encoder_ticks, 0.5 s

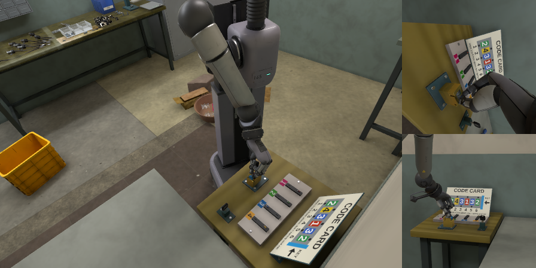R joints 148 22 9 136 34 38 -82, 444 -185 60, 14 -42 -90, 92 39 -4, 0, tips 13 30 104, 14 47 106, 5 37 59, -8 34 52. Torso joints 705. Base. Camera 847 -413 695, -70 13 -70, 29 95 -11
3729,2304,2147,3591,2430,2476,1114,0,13,30,104,14,47,106,5,37,59,-8,34,52,705,0,0,2048

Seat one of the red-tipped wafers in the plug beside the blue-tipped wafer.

3731,2305,2146,3594,2429,2478,1114,0,13,34,103,14,43,104,5,37,59,-8,34,52,705,0,0,2048
